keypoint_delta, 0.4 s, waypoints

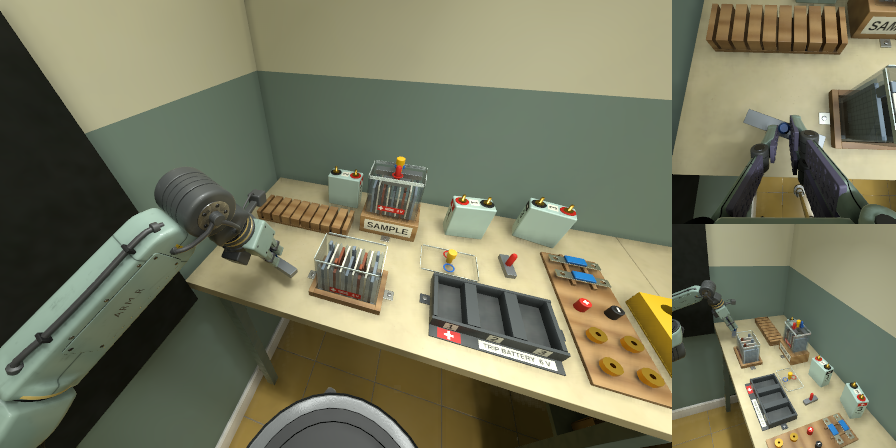R -143 405 355, 13 89 43, 96 0 -28, 13. Base. Head -2 42. Camera 497, 0 67 74, 100 0 0

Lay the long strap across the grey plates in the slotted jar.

R547421497504499498479499508 B500500500
